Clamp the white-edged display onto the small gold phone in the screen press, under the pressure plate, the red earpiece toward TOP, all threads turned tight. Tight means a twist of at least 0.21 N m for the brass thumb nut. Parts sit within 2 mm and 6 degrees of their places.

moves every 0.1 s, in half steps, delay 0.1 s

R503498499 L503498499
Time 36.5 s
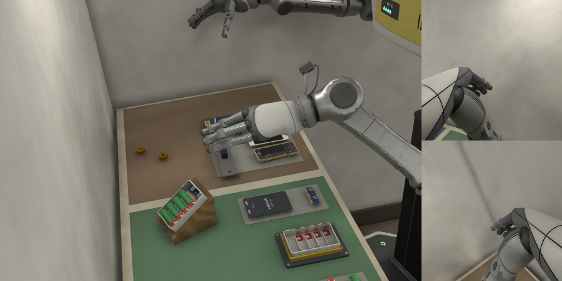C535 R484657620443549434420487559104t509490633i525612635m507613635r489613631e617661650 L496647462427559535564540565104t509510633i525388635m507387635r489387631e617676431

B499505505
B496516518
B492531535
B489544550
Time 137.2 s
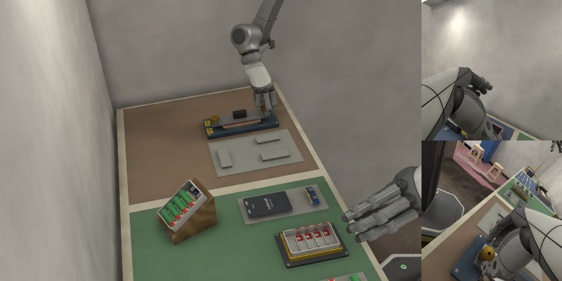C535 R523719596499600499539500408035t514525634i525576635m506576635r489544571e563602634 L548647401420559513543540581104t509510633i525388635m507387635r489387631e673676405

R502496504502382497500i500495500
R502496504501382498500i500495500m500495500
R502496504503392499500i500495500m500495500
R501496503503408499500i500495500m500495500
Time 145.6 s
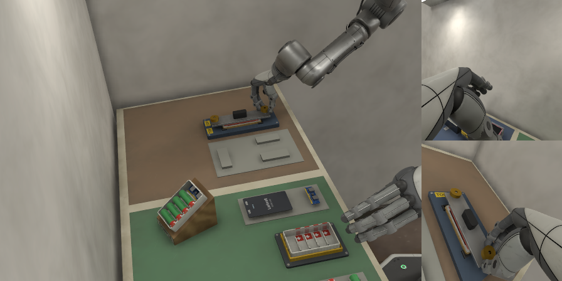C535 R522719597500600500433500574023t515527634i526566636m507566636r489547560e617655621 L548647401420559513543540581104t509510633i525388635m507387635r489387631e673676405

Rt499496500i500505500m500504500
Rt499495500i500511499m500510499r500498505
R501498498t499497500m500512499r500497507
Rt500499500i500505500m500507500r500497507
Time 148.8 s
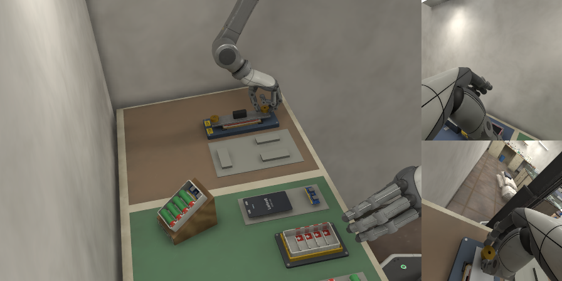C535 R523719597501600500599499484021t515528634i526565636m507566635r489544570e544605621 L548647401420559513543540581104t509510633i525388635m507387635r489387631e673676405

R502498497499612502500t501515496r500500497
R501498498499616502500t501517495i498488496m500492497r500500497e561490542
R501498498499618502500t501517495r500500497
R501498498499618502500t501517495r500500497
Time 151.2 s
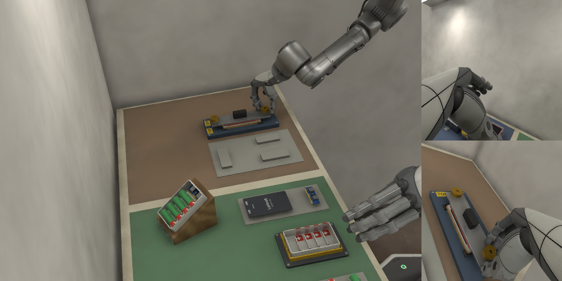C535 R522720597500600499432501574035t514522634i526573636m507574635r489546563e618656619 L548647401420559513543540581104t509510633i525388635m507387635r489387631e673676405

R502498501502484501500i500501500m500500501r500499506
R502498501500452500500t500503500r500499505
R502498501500420500500r500499504e504404570
R503498499500398500500t500502500r500499502
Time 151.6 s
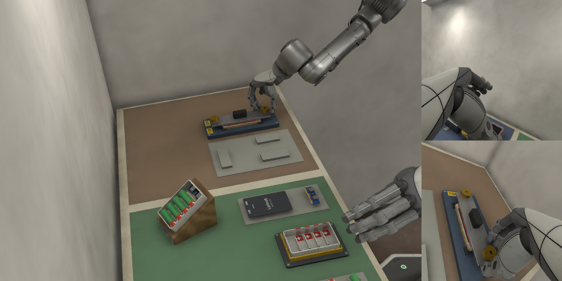C535 R522720597501600500417500556036t514524634i526577635m507576636r489544570e619652623 L548647400420559513543540581104t509510633i525388635m507387635r489387631e673676405

R503498499497386501500e464360579
R502496497497382501500
R504496498497382501500
R504496498497382501500
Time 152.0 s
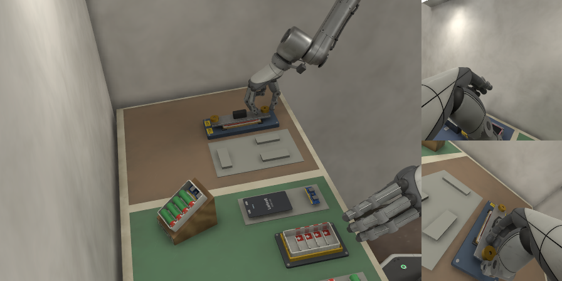C535 R522720596500600501403500477034t514525634i526576635m507576636r489543571e611624639 L548647401420559513543541581104t509510633i525388635m507387635r489387631e673676405

R504496498498382499500
R504496498498382499500
R503496499497382498500e359452471
R503496502499382497500
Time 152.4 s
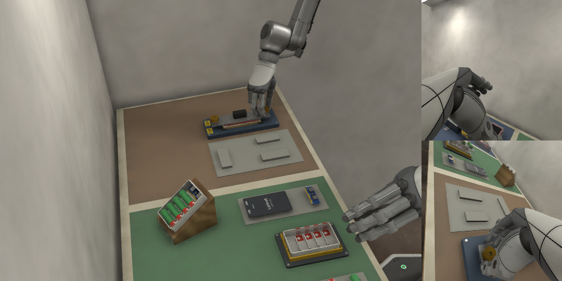C535 R523720596499600501455500411035t514525634i526576635m507576636r489543571e584604641 L548647401420559513543540581104t509510633i525388635m507387635r489387631e673676405

R503496502499382497500
R503494502499382497500
R503494502501382498500i500497500m500496500
R503494502501382498500i500495500m500494500
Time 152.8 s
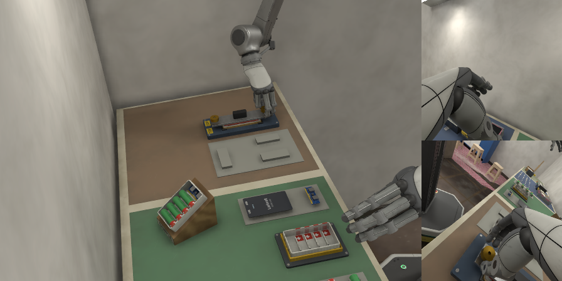C535 R523720596499600499538500408035t514525634i526576635m507576636r489543571e561601632 L548647401420559513543540581104t509510633i525388635m507387635r489387631e673676405

R502494504502382497500m500494500
R502496504504382498500i500495500m500494500
R501496503503390499500i500495500m500494500
R501496503501408498500i500495500m500494500
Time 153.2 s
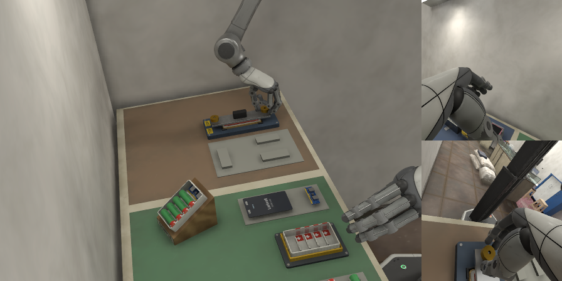C535 R523720596499600499595501469028t514525634i526570635m507568636r489543571e547603624 L548647401420559513543540581104t509510633i525388635m507387635r489387631e673676405

R501496503501432498500i500495500m500494499
R502498501503458499500i500495500m500499499
R502498501503482499500t500503500i499499500m500497499
R500498500500504500500t501508499i499498499m499495498r500500499
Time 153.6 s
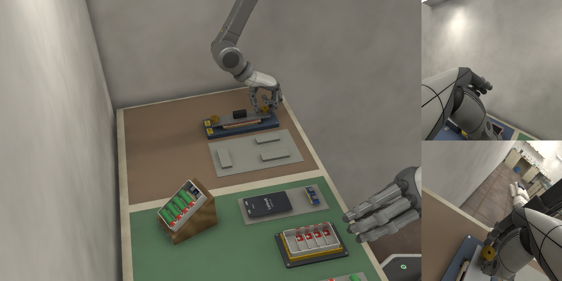C535 R524720597500600500599500511023t514526634i526565636m507565636r489543571e542604619 L548647400420559513543540581104t509510633i525388635m507387635r489387631e673676405

R500498500500528500500t501514497i499495498m499492497r500500497
R501498498500552500500t501517496i499492497m499490496
R501498498500578500500t501516495r500500497
R501498498500602500500t501517496i498490497m500489496r500500497e544500531
